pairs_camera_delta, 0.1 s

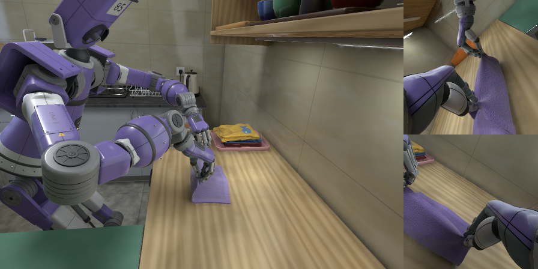R -2 134 784, -5 88 47, 99 -2 13, 0, tips 16 38 125, 22 52 126, 5 51 126, -13 47 121. L 0 54 966, 23 94 26, -38 -16 91, 0, tips 16 -39 125, 22 -53 126, 5 -52 126, -13 -47 122. Base. Camera 528, 4 -92 -38

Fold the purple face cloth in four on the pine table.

R: position x=+19 y=+10 z=+3 rotation rx=-0.8 ry=+0.3 rz=+1.8 thumb thumb_x=+5 thumb_y=+45 thumb_z=-26 index index_x=-3 index_y=-26 index_z=-14 middle middle_x=+0 middle_y=-13 middle_z=-7 ring ring_x=+0 ring_y=+0 ring_z=+0 | L: position x=+20 y=+10 z=+3 rotation rx=-0.1 ry=+1.4 rz=+4.4 thumb thumb_x=+6 thumb_y=-42 thumb_z=-25 index index_x=-3 index_y=+28 index_z=-14 middle middle_x=+0 middle_y=+13 middle_z=-8 ring ring_x=+0 ring_y=+0 ring_z=+0 | base forward=+0 left=+0 turn_left=+0.0
